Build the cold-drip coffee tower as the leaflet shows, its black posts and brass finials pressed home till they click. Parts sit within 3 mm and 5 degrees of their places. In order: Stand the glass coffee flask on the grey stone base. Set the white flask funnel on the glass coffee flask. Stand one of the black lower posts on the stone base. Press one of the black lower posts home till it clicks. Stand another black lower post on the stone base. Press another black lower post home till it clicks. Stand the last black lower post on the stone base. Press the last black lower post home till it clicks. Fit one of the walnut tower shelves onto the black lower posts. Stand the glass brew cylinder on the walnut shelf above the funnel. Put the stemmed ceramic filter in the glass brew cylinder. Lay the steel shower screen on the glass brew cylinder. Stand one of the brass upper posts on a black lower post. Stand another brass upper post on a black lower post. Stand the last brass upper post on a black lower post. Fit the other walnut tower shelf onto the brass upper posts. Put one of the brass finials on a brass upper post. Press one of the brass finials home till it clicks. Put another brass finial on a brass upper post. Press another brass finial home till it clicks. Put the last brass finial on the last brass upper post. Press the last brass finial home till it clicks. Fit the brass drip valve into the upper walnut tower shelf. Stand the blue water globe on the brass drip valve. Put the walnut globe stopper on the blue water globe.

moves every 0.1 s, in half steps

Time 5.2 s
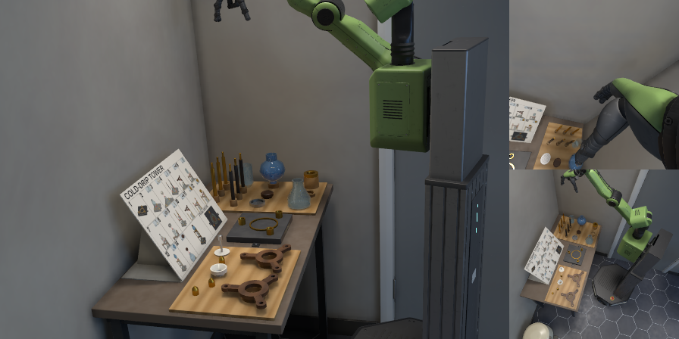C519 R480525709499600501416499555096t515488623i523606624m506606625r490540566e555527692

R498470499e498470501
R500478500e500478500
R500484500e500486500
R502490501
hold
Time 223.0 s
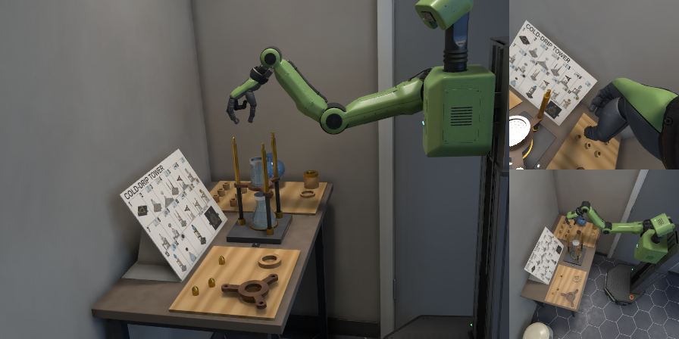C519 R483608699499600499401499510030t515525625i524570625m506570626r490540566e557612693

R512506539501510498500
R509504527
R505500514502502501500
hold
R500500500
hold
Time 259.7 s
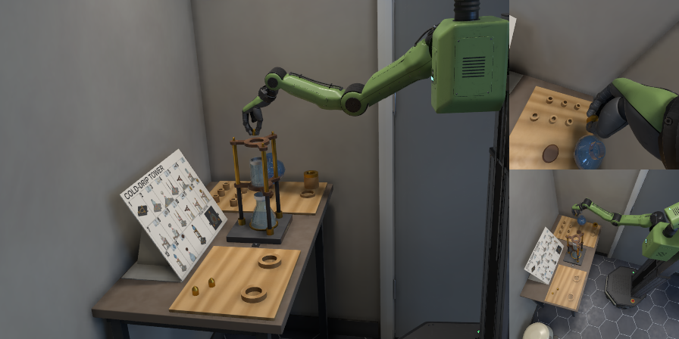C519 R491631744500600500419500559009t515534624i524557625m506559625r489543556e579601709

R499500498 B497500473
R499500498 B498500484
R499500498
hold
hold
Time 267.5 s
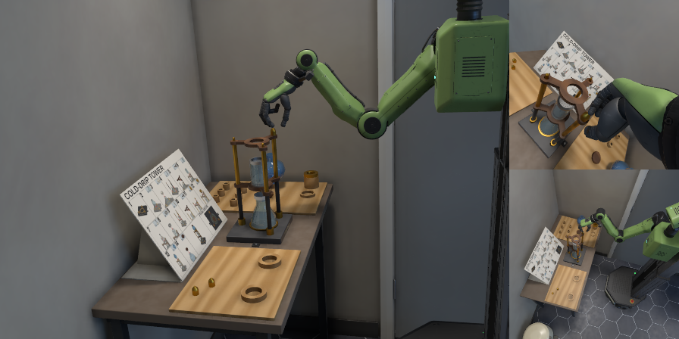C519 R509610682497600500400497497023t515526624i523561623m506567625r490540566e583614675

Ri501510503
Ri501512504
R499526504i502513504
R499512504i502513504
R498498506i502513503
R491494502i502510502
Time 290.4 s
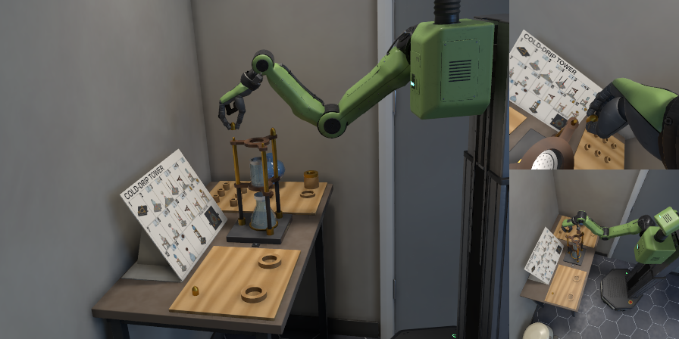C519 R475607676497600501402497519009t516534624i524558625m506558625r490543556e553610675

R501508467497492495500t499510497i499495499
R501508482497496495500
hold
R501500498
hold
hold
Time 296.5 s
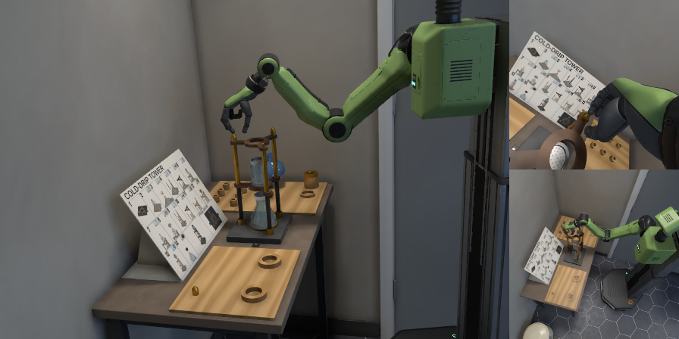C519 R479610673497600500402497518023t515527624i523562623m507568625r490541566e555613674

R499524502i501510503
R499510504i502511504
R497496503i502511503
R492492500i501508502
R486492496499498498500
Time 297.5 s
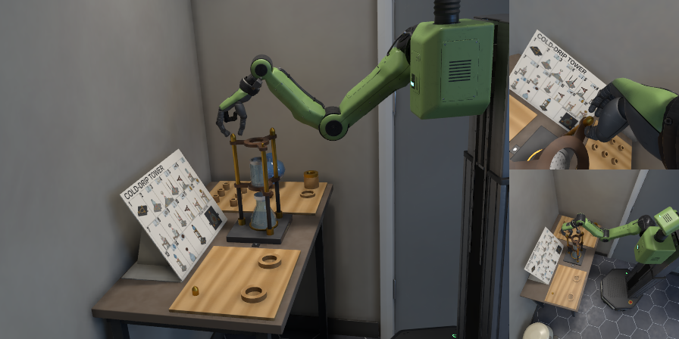C519 R475612672501600500401501516026t515526624i523568625m507568625r490541566e554612672

R500518500
R500510500
hold
hold
hold
Rt500504500i500495500m500495500
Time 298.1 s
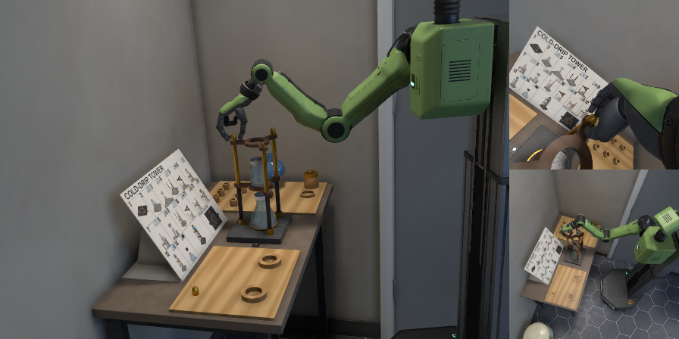C519 R475615672500600500401500516026t515527624i524567625m507567625r490541566e555613672

hold
Rt500504500i500495500m500495500
Rt500503500i500495500m500495500
Rt500503500i500495500m500495500
Rt500503500i500495500m500495500
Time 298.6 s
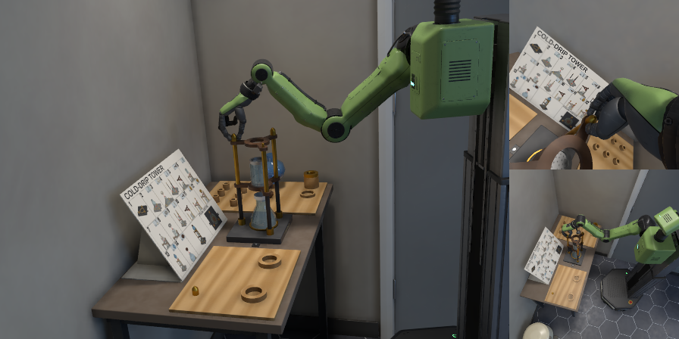C519 R475615672500600500401500516013t515532624i524559626m507559625r490541566e555613673

Rt500499500i500499500m500495500
Rt500503499i500498499m500499499
Rt501510497i499496498m499497498r500500498
Rt501514496i499494498m499496497r500500497
R501496498r500500497
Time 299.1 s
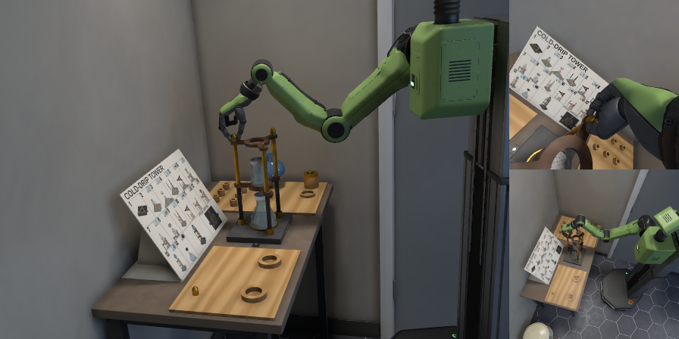C519 R475615672500600500401500516009t515533624i524558625m506557625r490541564e555613673

R501490498t501511497m500495498r500500497
R500486500r500500497
Ri498494498r500500497
Rt501513496m500494497r500500497
R501498498t501515495i498493497r500501497
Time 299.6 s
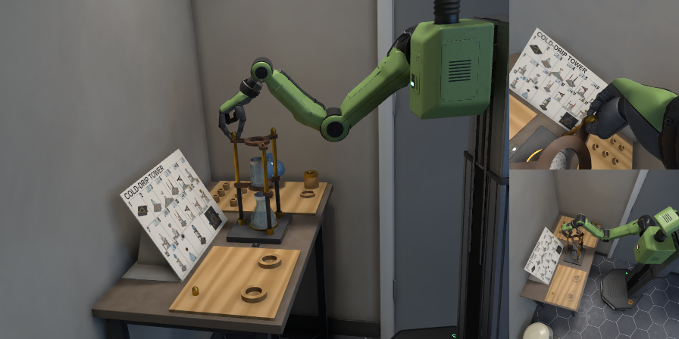C519 R475613672500600500401500516009t515533624i523558625m506557625r490541559e554612673

Rt501516495i499492497m499493497r500501497
R501502498
R500508500r500501499
R500510500
hold
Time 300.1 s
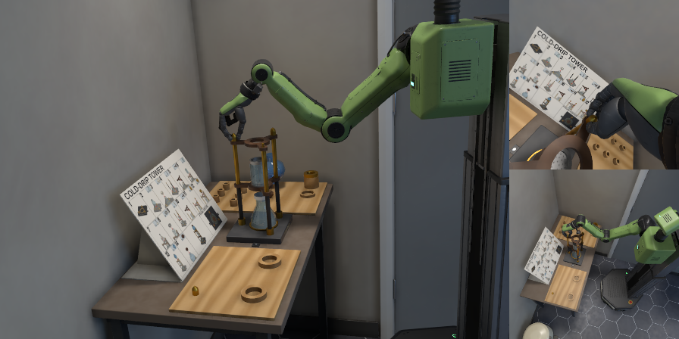C519 R475615672500600500401500516008t515534624i524557625m505557625r490542556e555613673

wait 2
Rt501513496i498494498m500494497r500501499
Rt500505498i499497499m500497499
Rt500499500i500501500m500501500r500499500
Rt500498500i500502500m500502500r500499501
Rt500498500i500503500m500503500
Rt500497500i500504500m500504500
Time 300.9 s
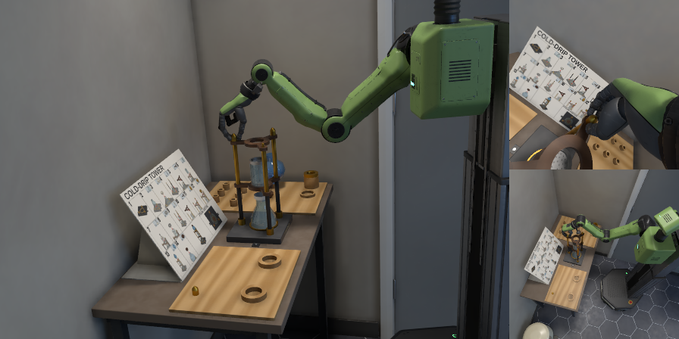C519 R475615672500600500401500516014t515531624i524560625m505560625r490542557e555613673

Rt500492500i500510500m500510500r500499503
Rt500494500i500508500r500499505
Rm501506500r500498506
Rr500499506
hold
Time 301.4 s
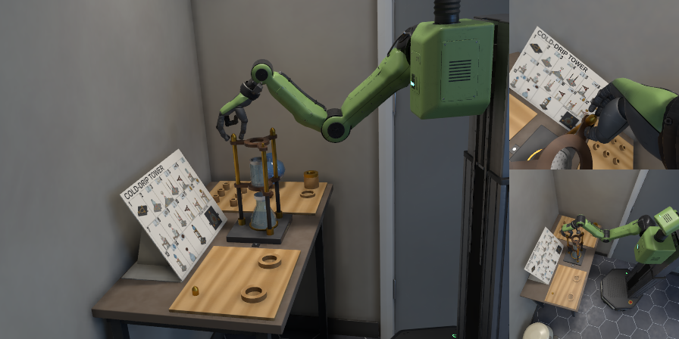C519 R475615672500600500401500516030t515525624i524569625m506569625r490540564e555613673

hold
R501498498r500500501
R501484498
R501464498
R501458496500498500500
R502464492500496500500
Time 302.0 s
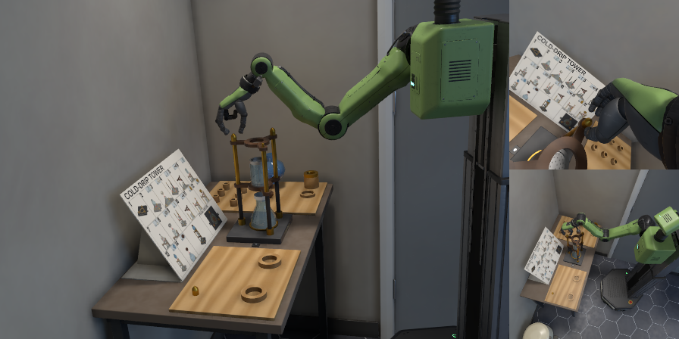C519 R475609671500600500401500515030t515524624i524569625m506570625r490540566e552610672

R502478492
hold
hold
hold
B501500502
B504500510
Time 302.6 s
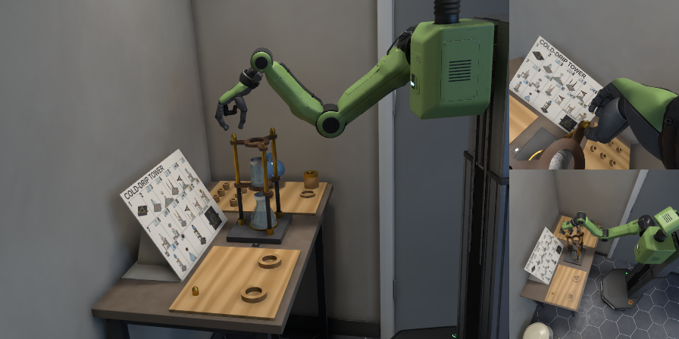C519 R475606670500600500401500514030t515524624i524569625m506570625r490540566e551608672

B508500525
R497502497 B513500540
R495502495 B518501552
B521501561
B523501567
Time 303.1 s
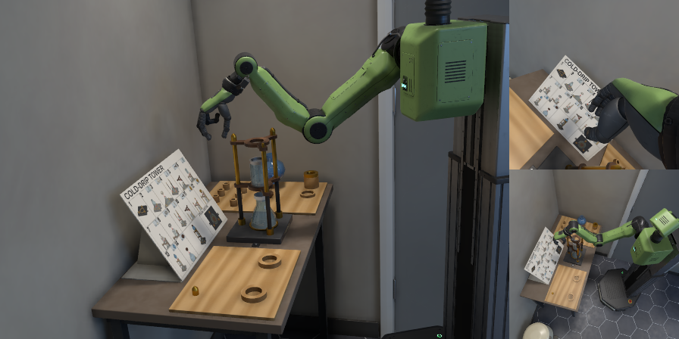C519 R462606643500600499400500498030t515524624i524569625m506570625r490540566e536608656

B524502571
R501500498 B525502573
B524502569
B522501562
B519501555
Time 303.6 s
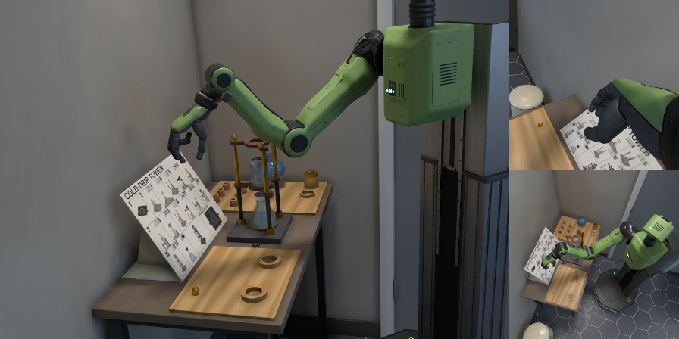C519 R449606594501600500404500472030t515524624i524569625m506570625r490540566e518608627

R503496503 B515501545
B511501533
R501498502 B506500518
hold
R503498505
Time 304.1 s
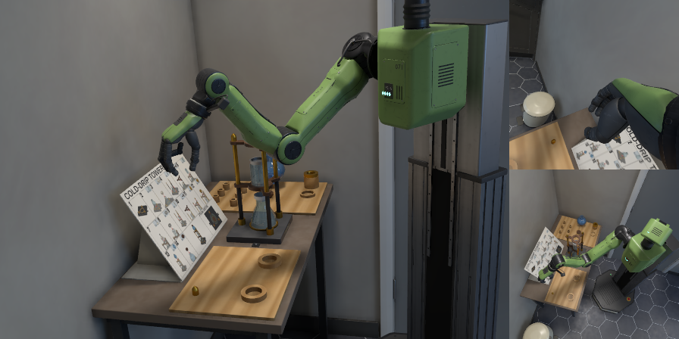C519 R448606574500600500408500462030t515524624i524569625m506570625r490540566e513608614

hold
hold
R499502498
hold
hold
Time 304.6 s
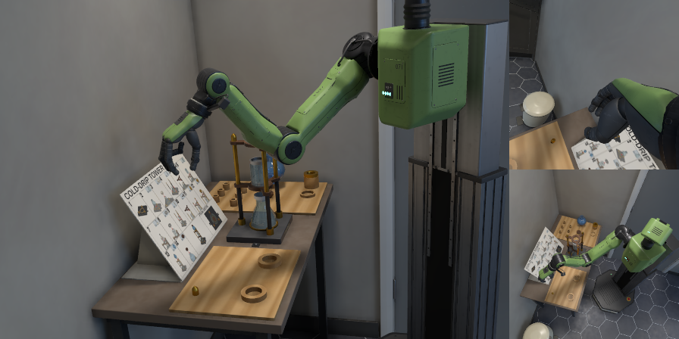C519 R448606575500600500407500462030t515524624i524569625m506570625r490540566e513609614

hold
hold
hold
R499520498
R497544497
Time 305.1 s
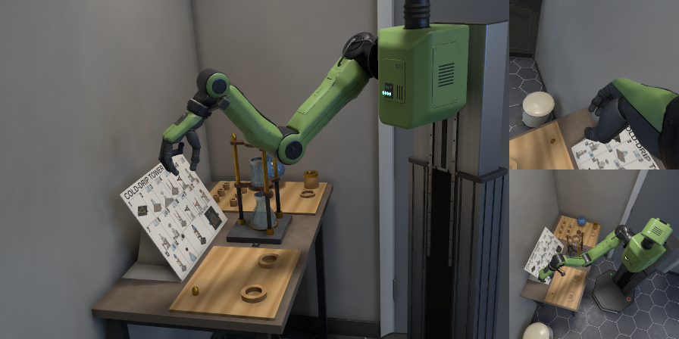C519 R448608575500600500407500462030t515524624i524569625m506570625r490540566e514609615

R495568495500498500500
R496584493
R496596493499498502500
R496602493499498502500
R496606493500498500500
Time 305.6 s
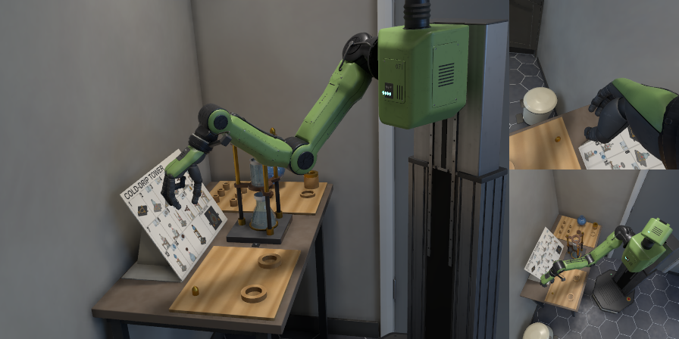C519 R447631573500600500408500460030t515524624i524569625m506570625r490540566e522619619

R495606495500498500500
R497604495
R497604495499498502500
R499602496499496502500
R499598496
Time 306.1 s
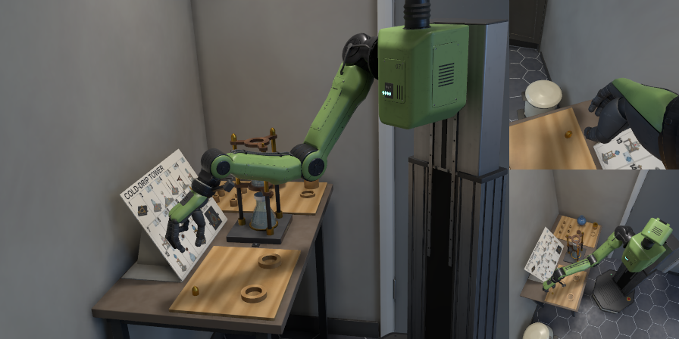C519 R446660572500600500409500458030t515524624i524569625m506570625r490540566e529625621

R499584498500498500500
R500570500
R500550500
R502534499
R501516498
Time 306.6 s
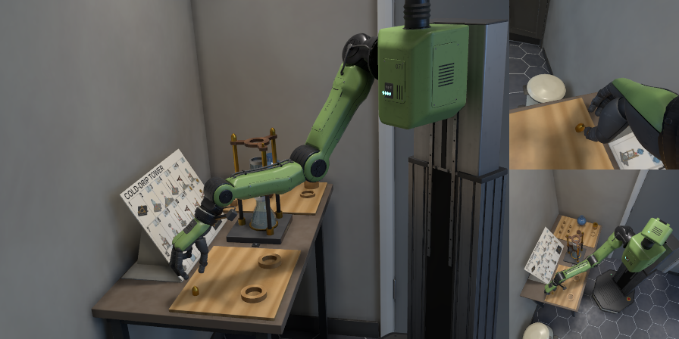C519 R446678571501600500410500457030t515524624i524569625m506570625r490540566e530625621

hold
hold
hold
R499518502
R499536502500498500500
R500544500
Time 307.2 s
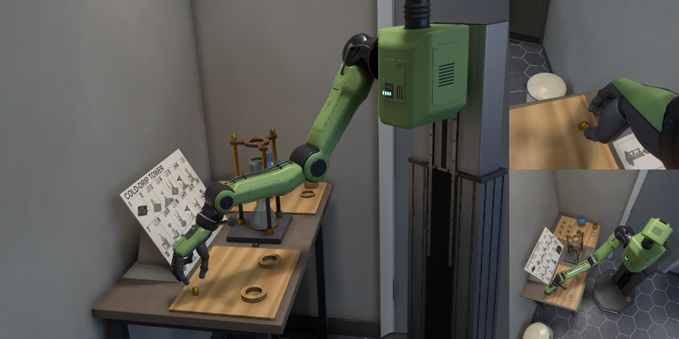C519 R446682571500600500410500457030t515524624i524569625m506570625r490540566e529625621

R500544500
R502536501
R502524501
R500512500
hold
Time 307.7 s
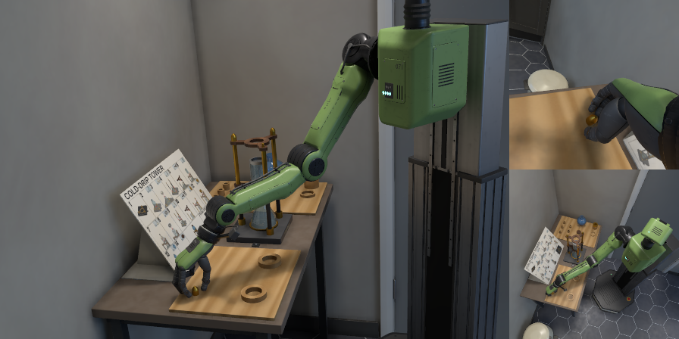C519 R446691571500600500410500456030t515524624i524569625m506570625r490540566e528624620

hold
Rt500503500i500497500m500496500
Rt500504500i500496500m500495500
Ri500496500m500495500
Rt500503500i500496500m500495500
Rt500503500i500496500m500495500
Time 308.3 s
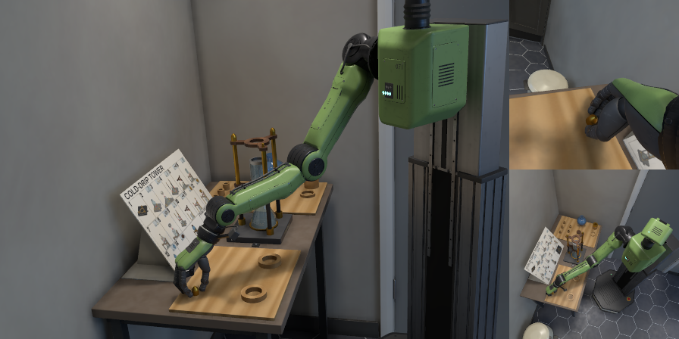C519 R446691571500600500410500456020t515529624i524564625m506564625r490540566e528624620

Rt500503500i500496500m500495500
Rt500503500i500496500m500495500
Rt500503500i500496500m500495500
Rt500501500i500495500m500499500
Rt500499500i500495500m500501500
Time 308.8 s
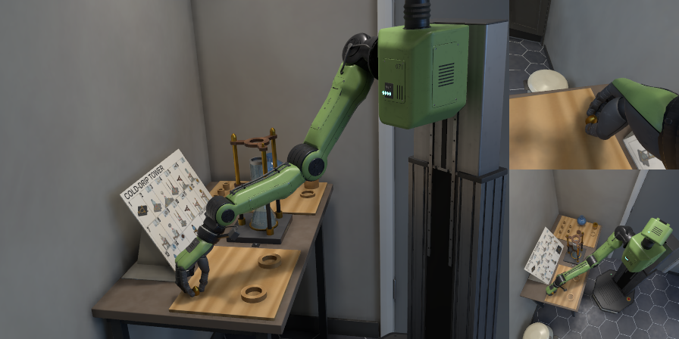C519 R446691571500600500410500456012t515531624i524559626m506558626r490540566e528624620

Rt501506498i499498499m500496498
Rt501514496i498496498m499493497r500500497
R500498500t501511497i499498498m500495498
R500484500t501511497i499496498r500500497
R500468500t501511497i499494498m500495498r500500497
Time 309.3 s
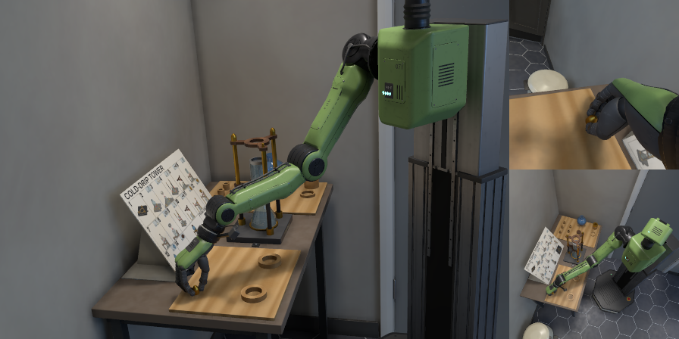C519 R446689571500600500410500456010t515533624i524559625m507557625r490540563e528624620

R503452505500502500500
R508444510500504500500r500500497
R511438520500504500500r500501497
R514434526500506500500t501513496i499493497m499494497
R516442527500508500500t501515495i499492497m499493496r500501498
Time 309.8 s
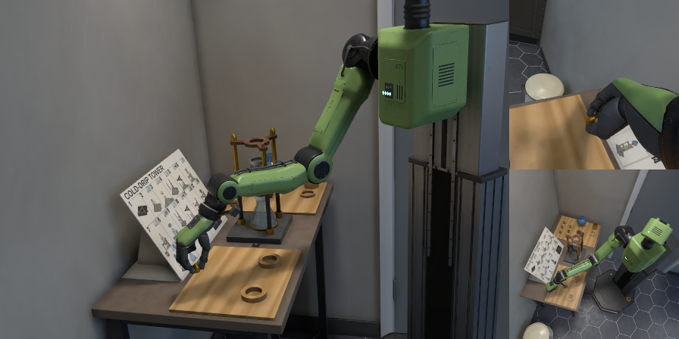C519 R448674575500600500408500460010t515533624i524558625m506557625r490541558e533628625

R514452524500506500500r500501498
R510466517500504500500m500493497
R507478512t500512496i498494498m500494498r500501499
R502488507501502498500t499510497i498495498m500495498
Rm500495498
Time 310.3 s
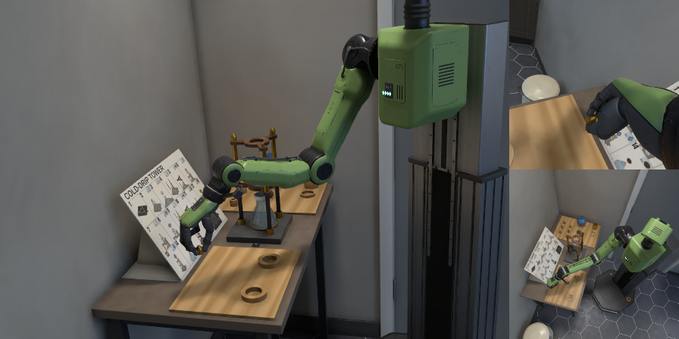C519 R451665580500600500407500464009t516533624i524558625m506556625r490542556e534630628

Rt499509497
hold
R500498500
R500492500e500494500
R500482500e500482500
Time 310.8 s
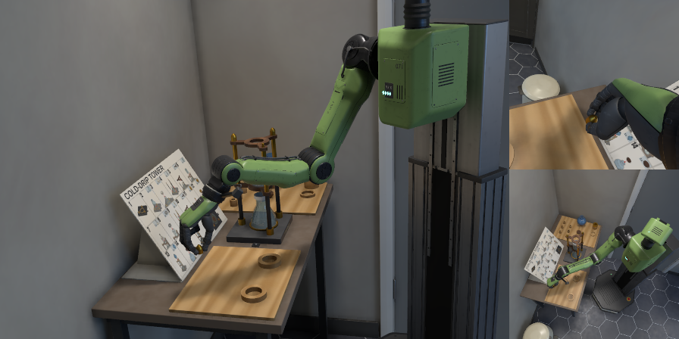C519 R451664580500600500407500464009t515533624i523558625m506556625r490543556e534629628

R500470500e500468500
R500458500e500460500
R500450500e498458499
R500450500e498460499
R500456500e500460500
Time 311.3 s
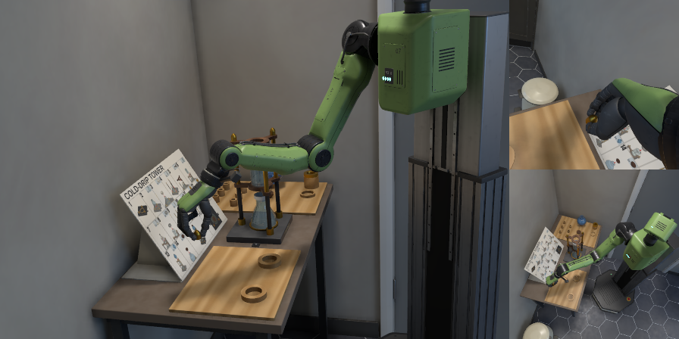C519 R451653580500600500407500464009t515533624i523558625m506556625r490543556e534619628

R500456500e500458500
R500458500e500458500
R500458500e500458500
R500460500e500458500
R500460500t498510498i499495499e500458500
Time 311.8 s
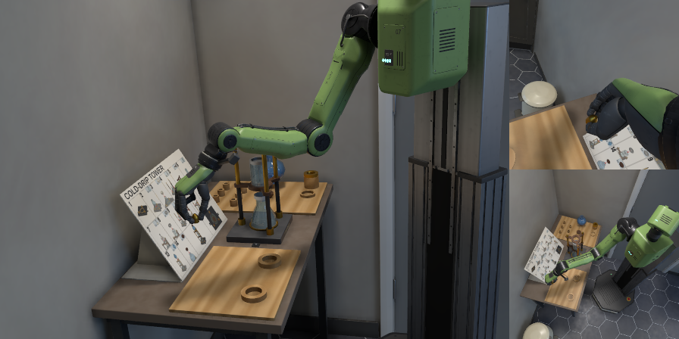C519 R451641580500600500407500464009t515533624i523558625m506556625r490543556e534607628

R500458500e500460500
R502460501e500460500
R502460501e500460500
R500460500e500460500
R500460500e500460500
